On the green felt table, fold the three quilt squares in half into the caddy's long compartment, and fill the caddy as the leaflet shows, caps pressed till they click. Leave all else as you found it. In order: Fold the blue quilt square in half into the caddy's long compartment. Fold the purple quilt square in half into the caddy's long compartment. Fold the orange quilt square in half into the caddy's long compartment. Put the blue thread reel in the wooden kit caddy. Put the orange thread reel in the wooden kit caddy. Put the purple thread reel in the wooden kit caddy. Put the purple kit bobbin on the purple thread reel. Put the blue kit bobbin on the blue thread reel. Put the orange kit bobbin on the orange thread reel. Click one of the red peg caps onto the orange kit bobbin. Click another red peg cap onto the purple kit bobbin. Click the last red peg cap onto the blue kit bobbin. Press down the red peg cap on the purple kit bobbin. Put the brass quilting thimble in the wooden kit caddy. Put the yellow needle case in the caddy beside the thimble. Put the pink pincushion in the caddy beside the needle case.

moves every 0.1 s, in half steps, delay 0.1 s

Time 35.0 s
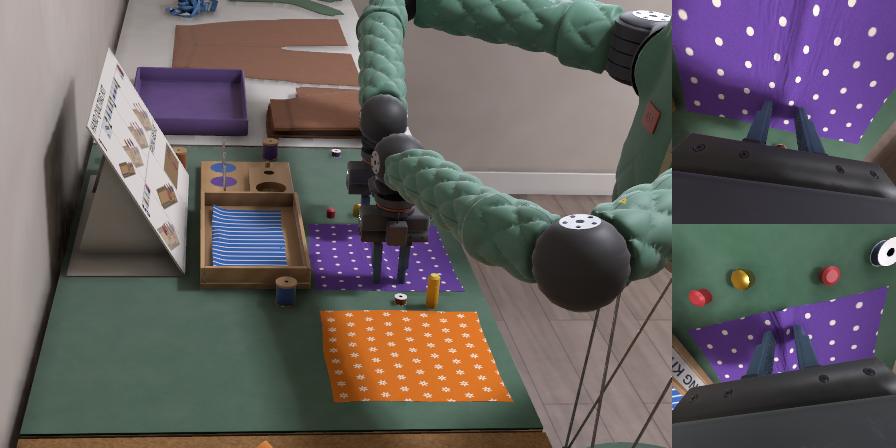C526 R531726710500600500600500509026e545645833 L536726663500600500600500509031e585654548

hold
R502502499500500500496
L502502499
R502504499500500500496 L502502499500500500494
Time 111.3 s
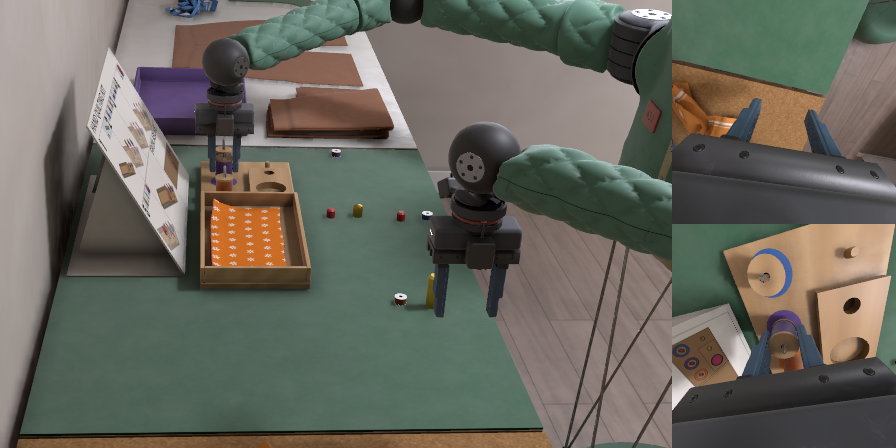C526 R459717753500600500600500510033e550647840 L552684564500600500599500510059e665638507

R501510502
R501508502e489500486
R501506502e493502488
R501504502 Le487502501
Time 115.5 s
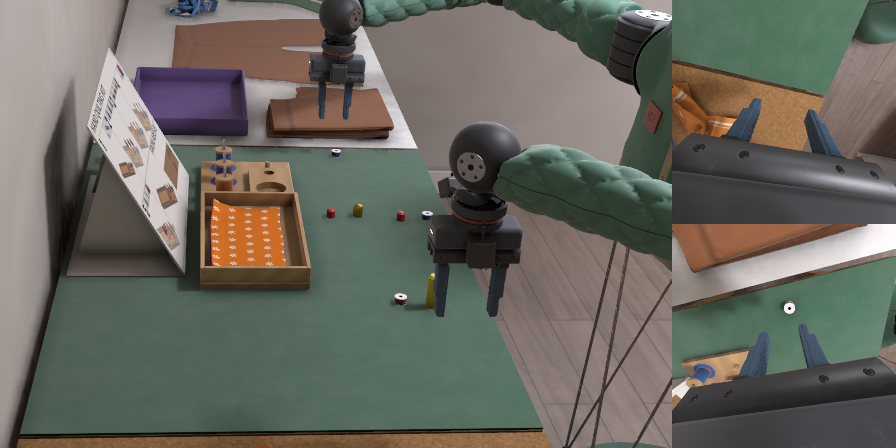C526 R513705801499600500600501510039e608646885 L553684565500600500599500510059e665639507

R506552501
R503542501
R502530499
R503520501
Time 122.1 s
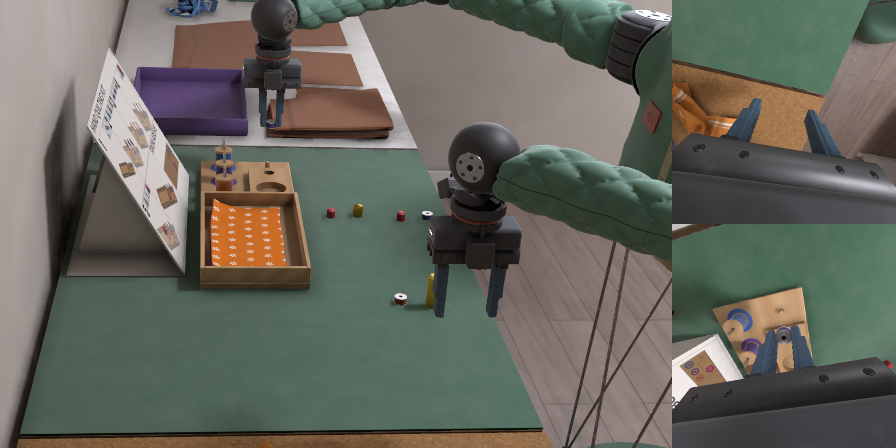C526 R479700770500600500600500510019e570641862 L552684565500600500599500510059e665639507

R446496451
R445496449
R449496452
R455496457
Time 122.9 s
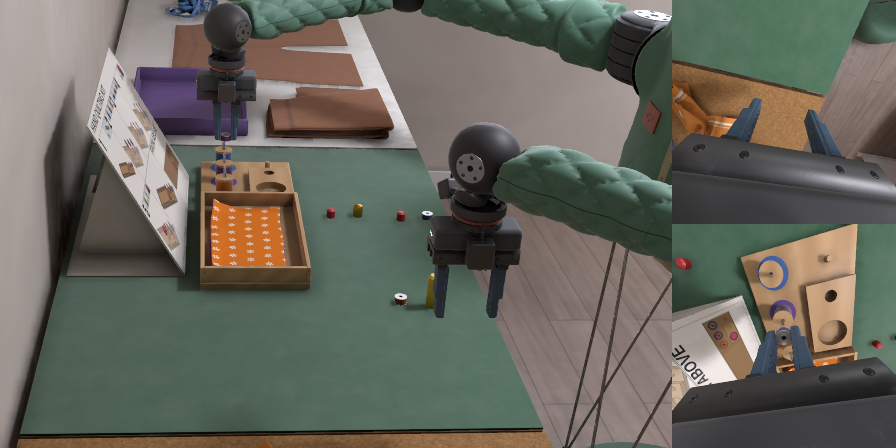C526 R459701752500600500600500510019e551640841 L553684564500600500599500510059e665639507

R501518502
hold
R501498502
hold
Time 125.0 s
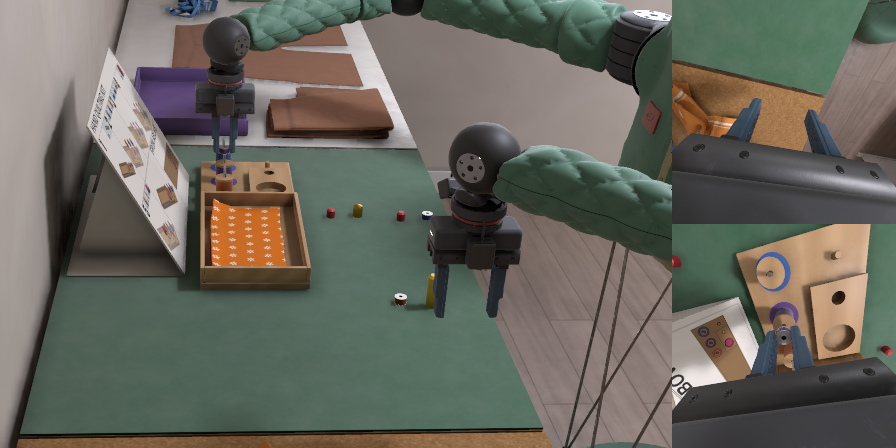C526 R459707752500600500600500510019e550642841 L553684564500600500599500510059e665639507

R501504502
R501504502
R501502502
R501502502
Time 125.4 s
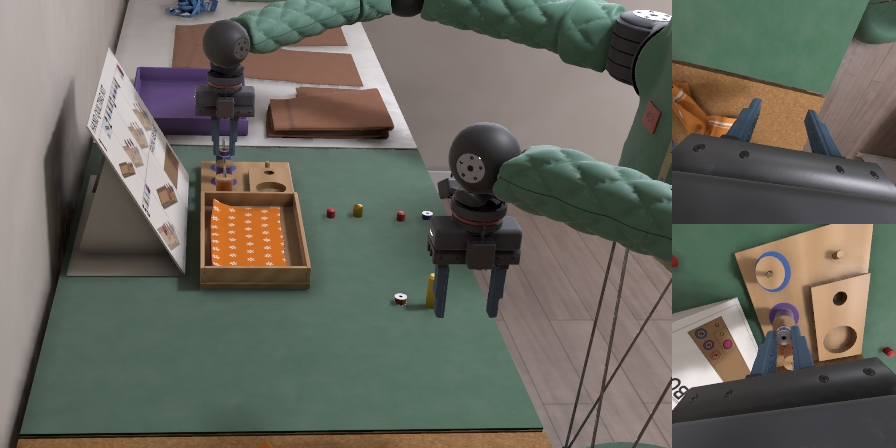C526 R459708752500600500600500510019e550643841 L553684564500600500599500510059e665639507

R503504501
R503504501
R501504502
R501504502
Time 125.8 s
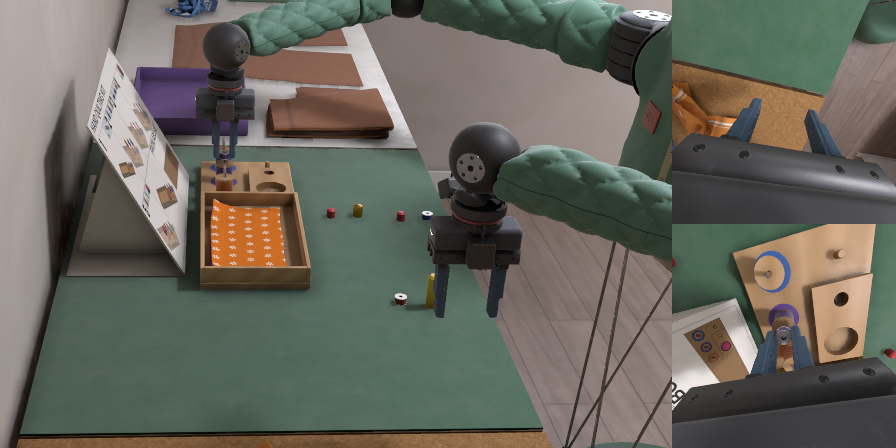C526 R459710752500600500600500510019e550643841 L553684564500600500599500510059e665639507

R501504502
R501504502
R503504501
R503504501
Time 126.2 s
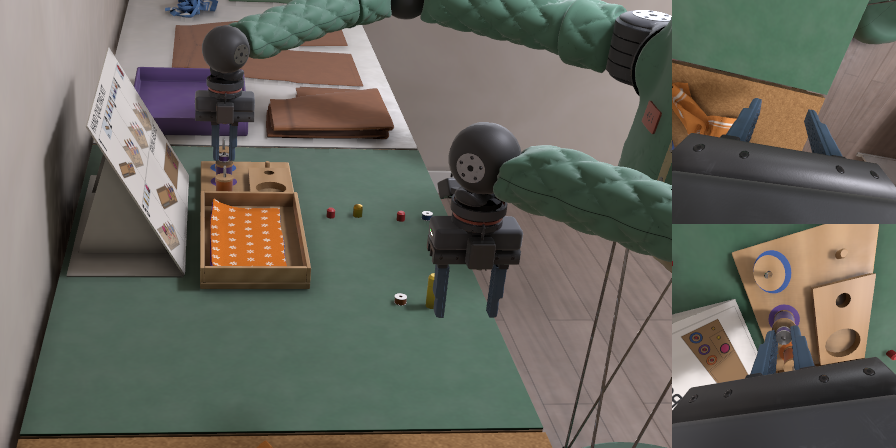C526 R459711752500600500600500510019e550644840 L553684564500600500599500510059e665639507

R501504502
R501504502
R501504502
R501498502
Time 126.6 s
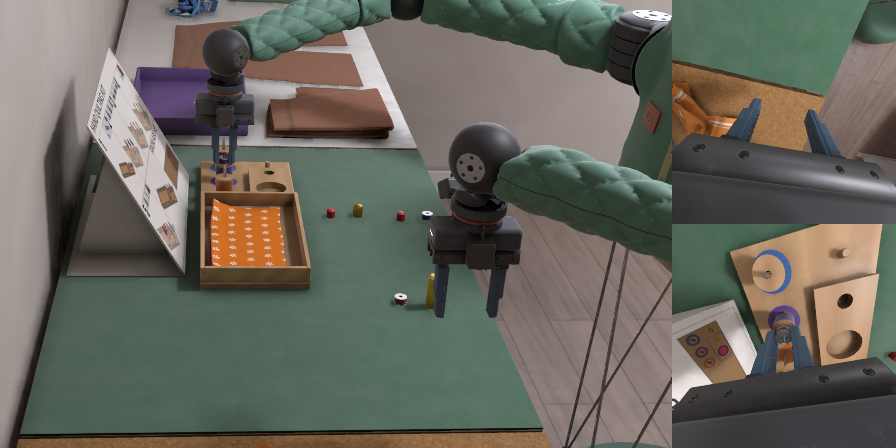C526 R459712752500600500600500510019e550645840 L553684564500600500599500510059e665639507

hold
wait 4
R501498502500500500515
hold
hold
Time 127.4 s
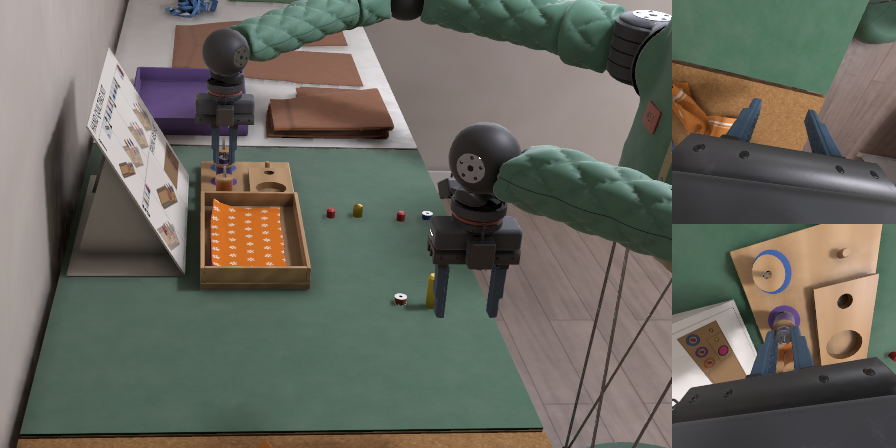C526 R459712752500600500600500510019e550645840 L553684564500600500599500510059e665639507

hold
R504496502
hold
hold
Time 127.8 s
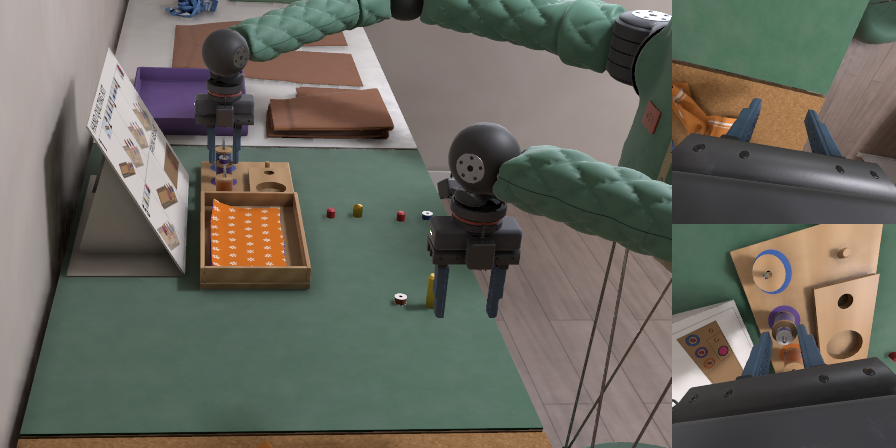C526 R459712752500600500600500510034e550645840 L552684564500600500599500510059e665639507

hold
R501486502
R503470501
R506454499
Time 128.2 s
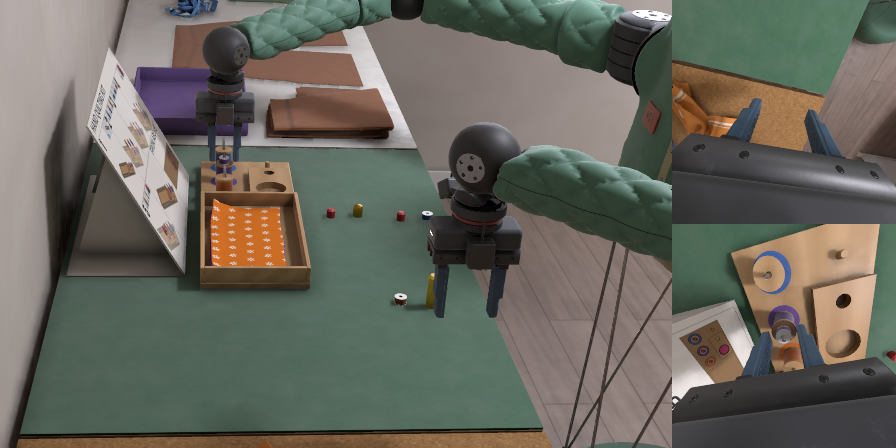C526 R459711752500600500600500510034e550644841 L552684564500600500599500510059e665639507

R515450498
R541460494
R567478487e511492514
R579492484e513498518
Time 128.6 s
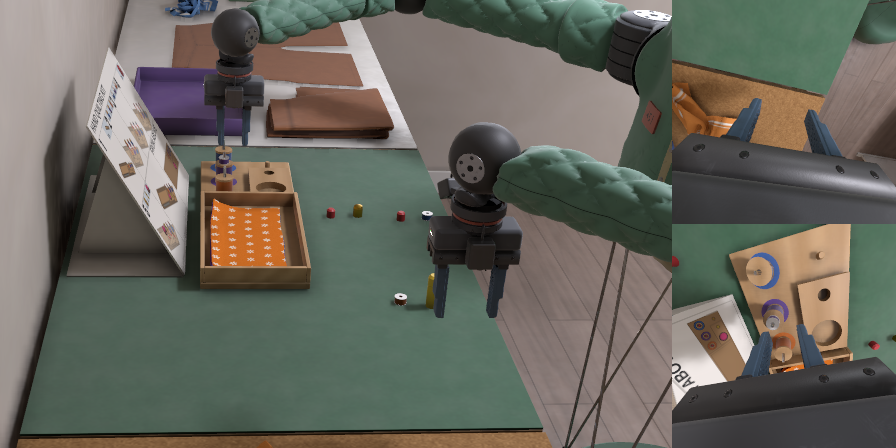C526 R465702751500600500600500510034e552642843 L553684564500600500599500510059e665639507

R579498484e513502518 Le483502503
R579502484e514504515
R581502483e513508513 Le487506501
R582496480e511504514
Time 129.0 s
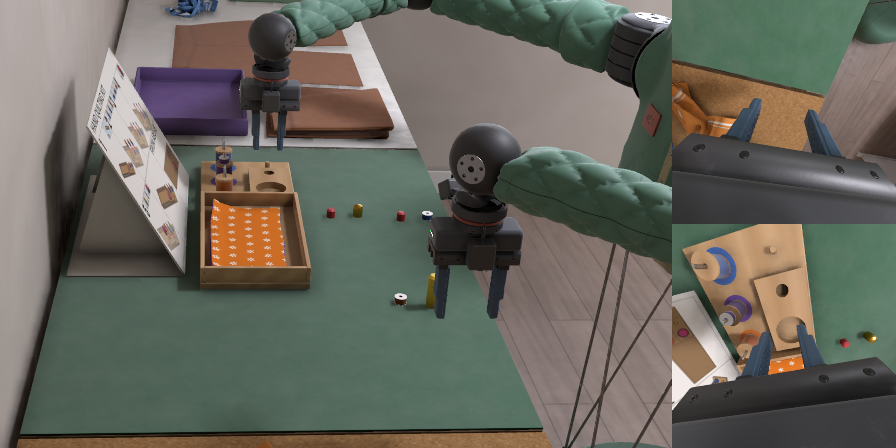C526 R482703747500600500600500510034e557641849 L553685564500600500599500510059e665640507

R581496483e509498511
R583504486
R581500483500498500503
R580500481
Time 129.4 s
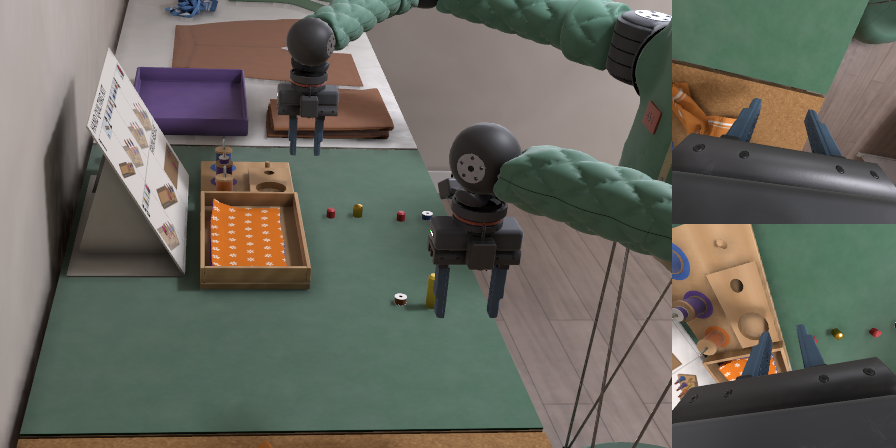C526 R500702743499600500600500510034e561641853 L553684565500600500599500510059e665639507

R578500482499500498500
R581500483e504498502
R582500484 Le487502501
R583498482e500504500
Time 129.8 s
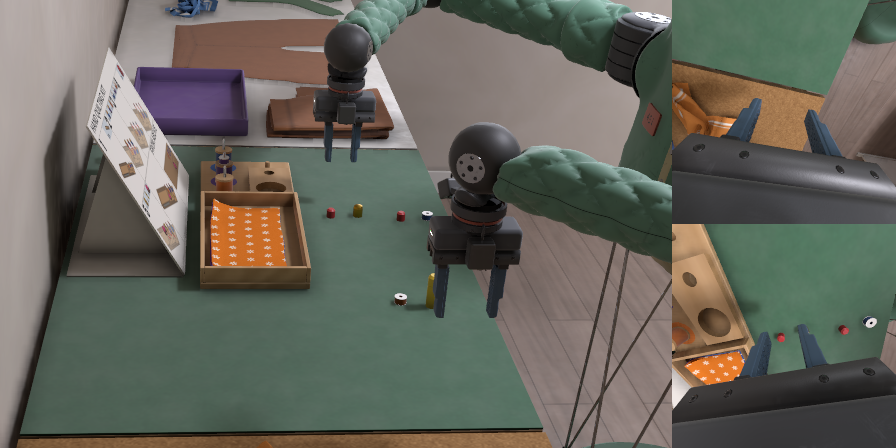C526 R517703738500600500599500510037e563641856 L553685565500600500599500510059e665639507

R580498481e497510499 Le491492501
R584506483
R579496484
R582502484
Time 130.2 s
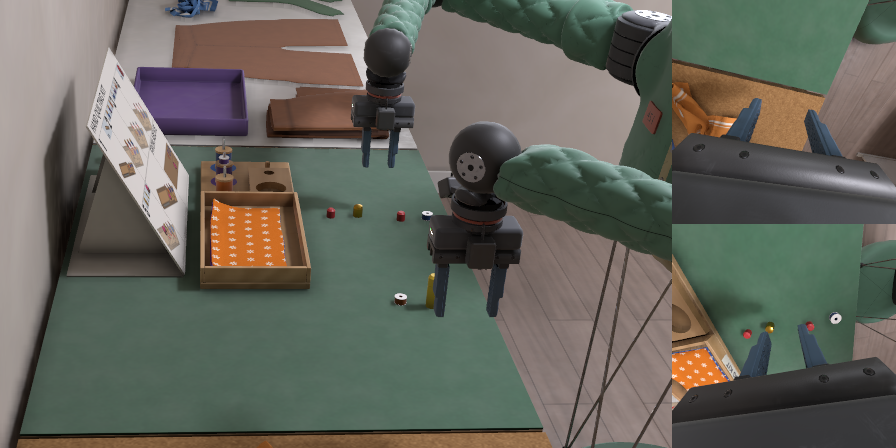C526 R535703734500600500599500510037e564641857 L553684564500600500599500510059e665638507

R579500484
R577504483e487500487
R575514484
R552532489
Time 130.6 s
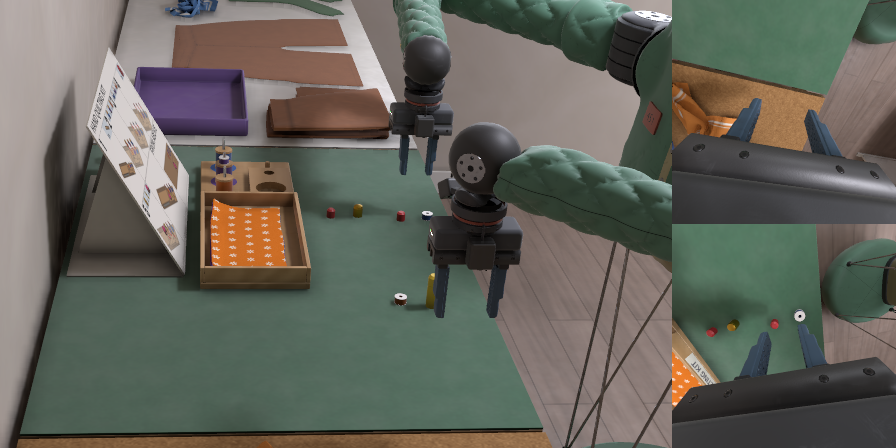C526 R552705730500600500599500510037e563642856 L553684564500600500599500510059e665639507

R527548495
R512552500
R504546502
R501536502
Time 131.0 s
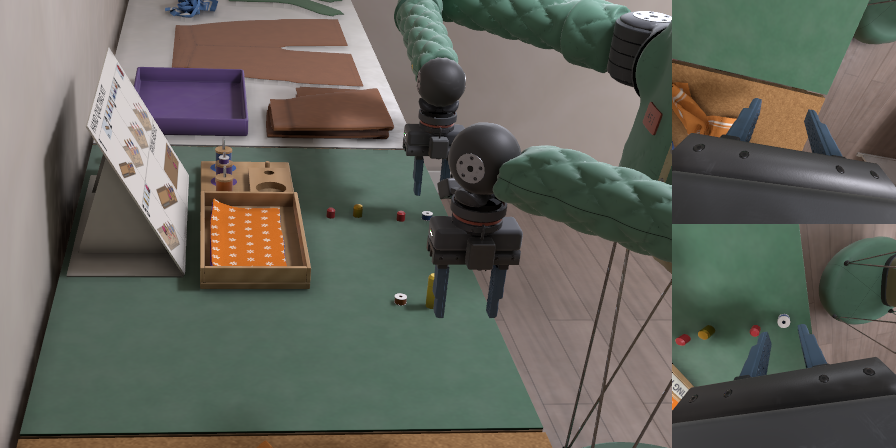C526 R557715729500600500599500510037e561646854 L552684564500600500599500510059e665639507

R501522502
R502510503
hold
R501498502
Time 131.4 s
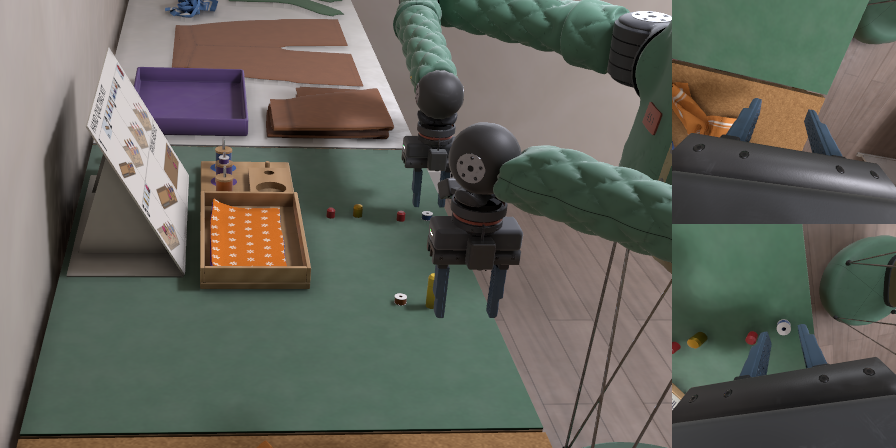C526 R557720729500600500599500510037e561649854 L553684564500600500599500510059e665639507

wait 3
R501500502
R501506502
R501510502e495500496
R501510502498502501500
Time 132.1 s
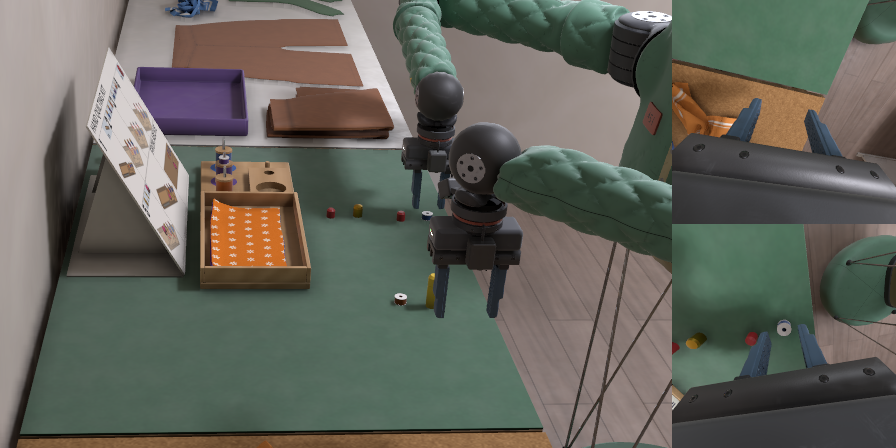C526 R557721729500600500599500510037e561650853 L553684564500600500599500510059e665639507

R501508502
R502510503500500500500
R501510502
R503510501
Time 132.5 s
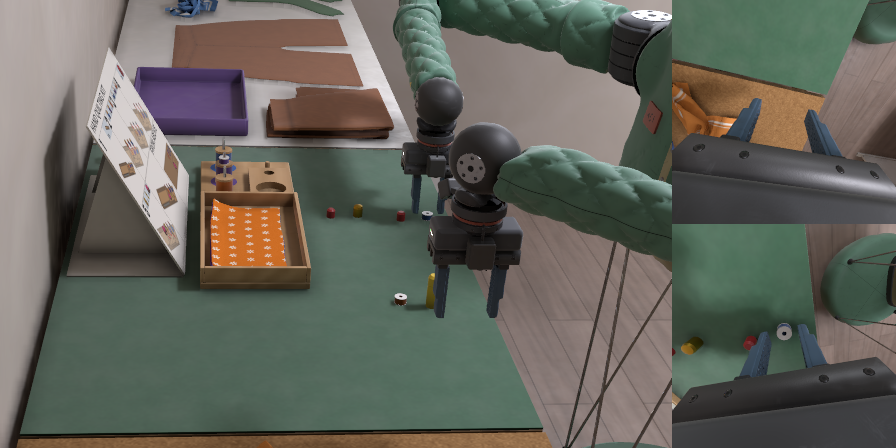C526 R557723729500600500600500510037e561650854 L553684564500600500599500510059e665638507

R503508501
R501508502
R501506502
R502502503
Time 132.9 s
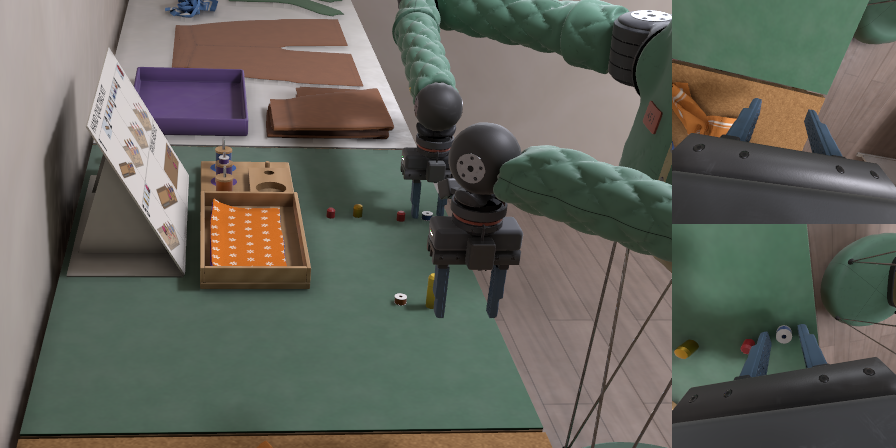C526 R557726728500600500600500510037e561651853 L553684564500600500599500510059e665638507

hold
hold
hold
R501498502500500500494
hold
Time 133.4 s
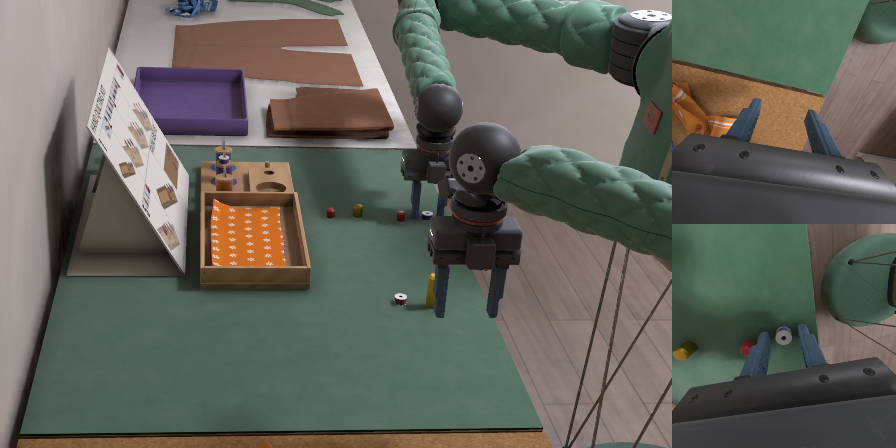C526 R557726729500600500600500510037e561652853 L553684564500600500599500510059e665638507

R501498502500500500494
hold
R501498502500500500494
hold
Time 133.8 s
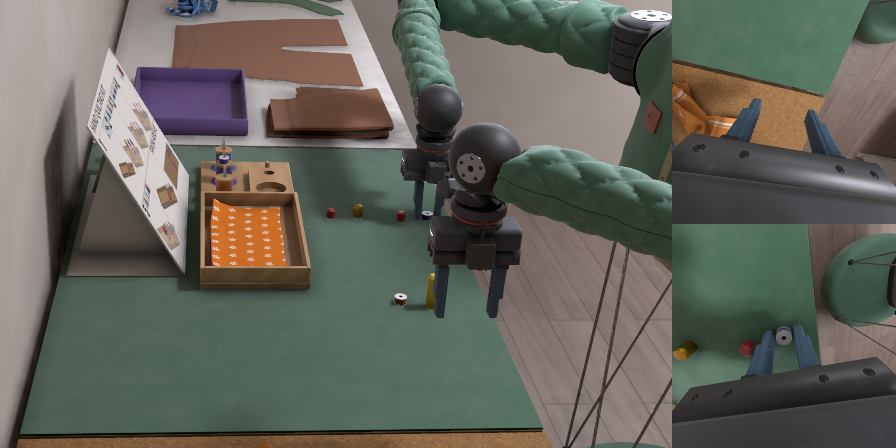C526 R557726729500600500600500510020e561652853 L553684564500600500599500510059e665638507

R501498502498500501494
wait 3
R501498502500500500494
hold
hold
R501488502
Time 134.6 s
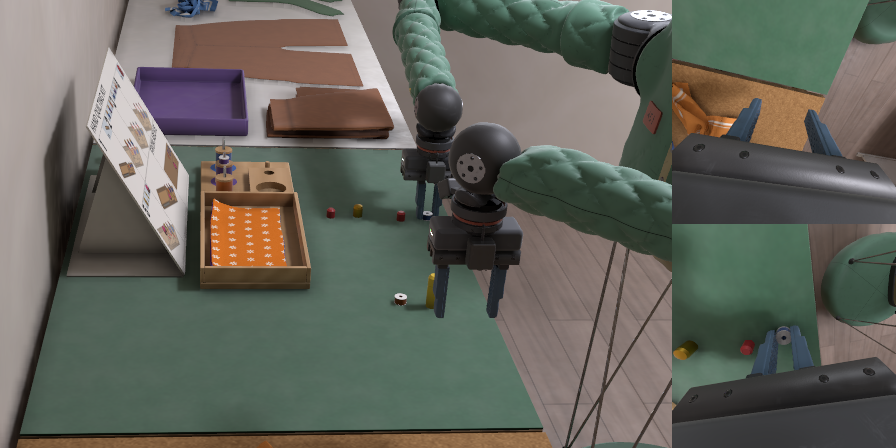C526 R557726728500600499600500510018e561652853 L553684564500600500599500510059e665638507

R502476503
R502464503
R503454501
R503442501
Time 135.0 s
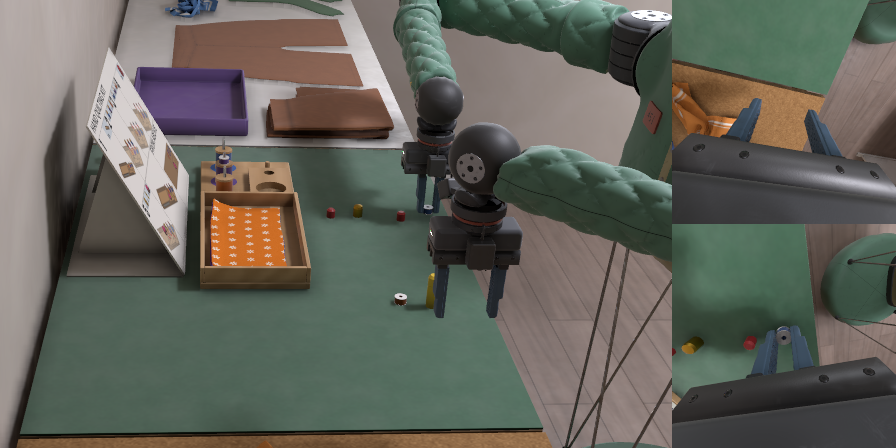C526 R557721729500600499600500510018e561650854 L553684564500600500599500510059e665638507

R499432503502500499500e495466496 Le491500501
R490428506e500462500
R477432509
R458448519
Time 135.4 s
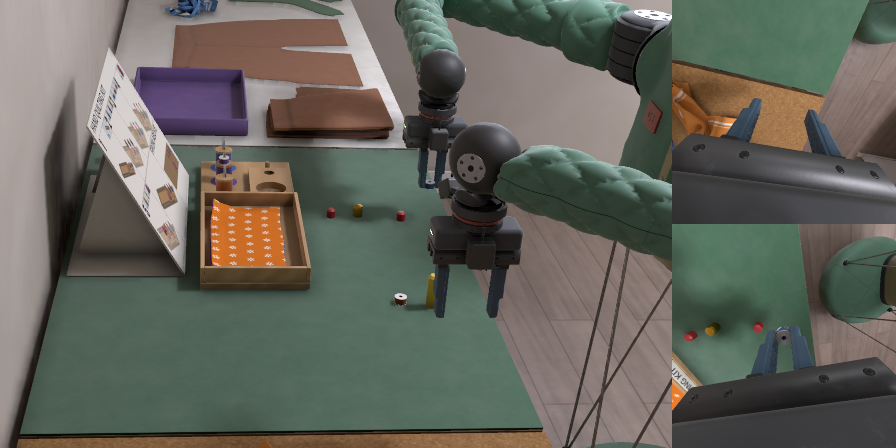C526 R556708729500600500600500510018e562643854 L553684564500600500599500510059e665638507

R443468526
R436484530
R432492530
R431496529
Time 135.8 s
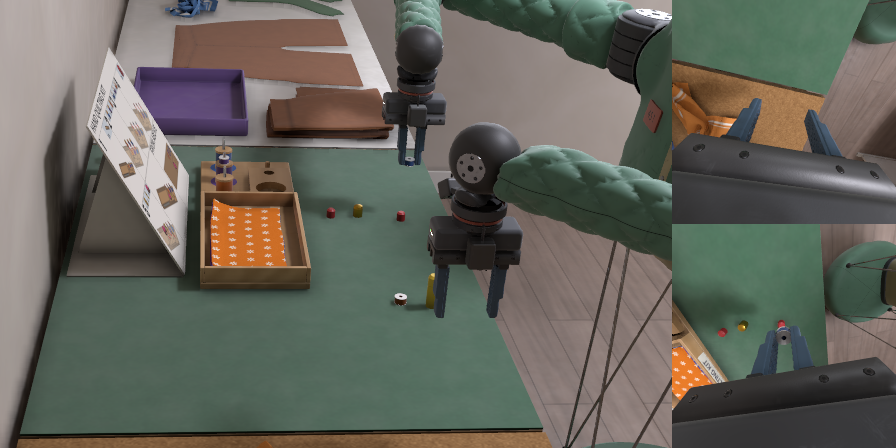C526 R545700734501600500600499510018e566641858 L553684564500600500599500510059e665638507

R432498530
R432498530e503496501
R432498530
R434494529
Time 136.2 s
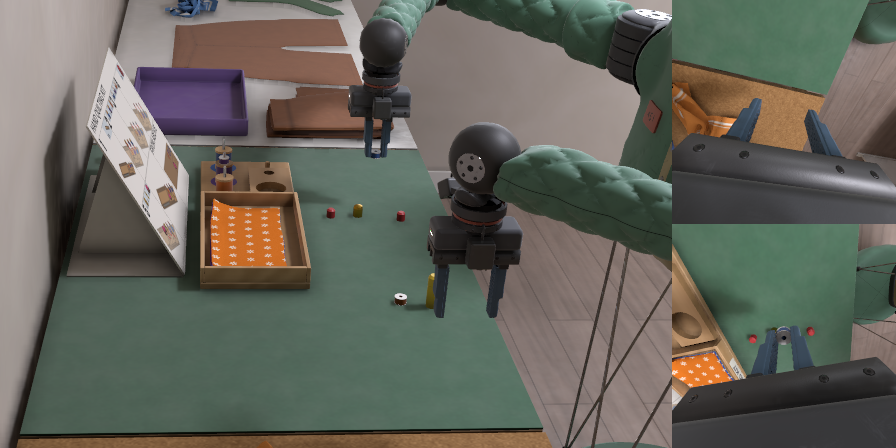C526 R529700740501600500600499510018e568640860 L553684564500600500599500510059e665639507

R435494528
R435498528
R434498529
R434498529e486498490
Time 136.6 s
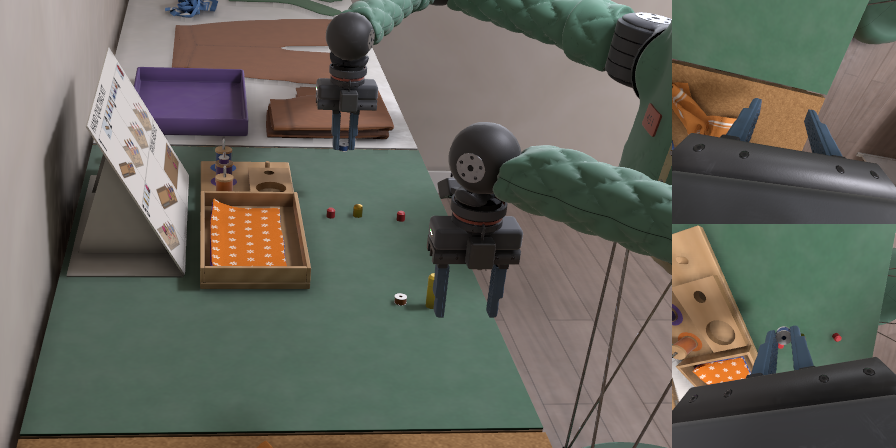C526 R514700746501600500600499510018e569641861 L553684565500600500599500510059e665639507

R429496530e485494488 Le491494501
R431496529
R434498529
R434494529
